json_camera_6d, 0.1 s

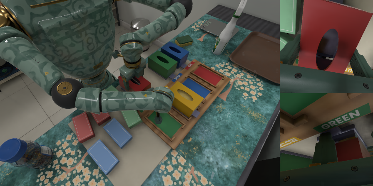R 41 24 670, -15 0 99, -92 37 -14, 0. L -26 -53 655, 2 55 84, 70 -60 38, 82. Base. Camera 609, -2 -55 -83
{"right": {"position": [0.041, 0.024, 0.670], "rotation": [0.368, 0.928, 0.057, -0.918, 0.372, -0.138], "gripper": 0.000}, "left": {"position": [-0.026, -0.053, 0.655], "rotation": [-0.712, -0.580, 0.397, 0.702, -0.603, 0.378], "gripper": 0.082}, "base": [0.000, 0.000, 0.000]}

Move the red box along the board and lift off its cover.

{"right": {"position": [0.041, 0.021, 0.667], "rotation": [0.368, 0.928, 0.057, -0.918, 0.372, -0.138], "gripper": 0.000}, "left": {"position": [-0.026, -0.054, 0.653], "rotation": [-0.712, -0.580, 0.397, 0.702, -0.603, 0.378], "gripper": 0.072}, "base": [0.000, 0.000, 0.000]}
